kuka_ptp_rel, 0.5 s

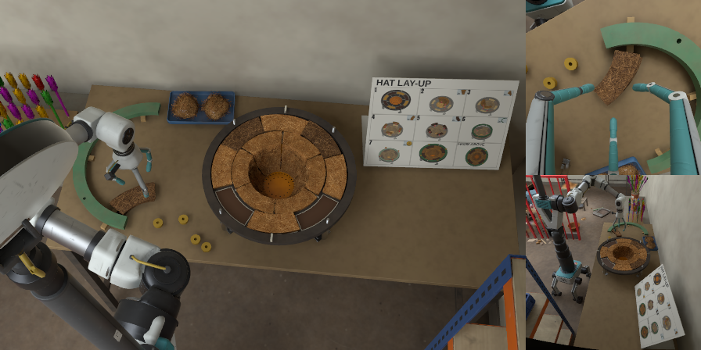R joints 111 1 113 105 -101 -64 -58, 327 -555 75, 0 -1 -100, 75 -66 0, 85, tips 0 -49 199, 42 25 200, -42 25 199. Torso joints 311. Base. Camera -336 156 1748, 17 -44 -88, -95 -31 -2

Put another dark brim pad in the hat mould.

PTP_REL {A1 -0.82, A2 -1.90, A3 1.01, A4 -0.24, A5 0.87, A6 0.28, A7 1.92}
GRIP(85.5)
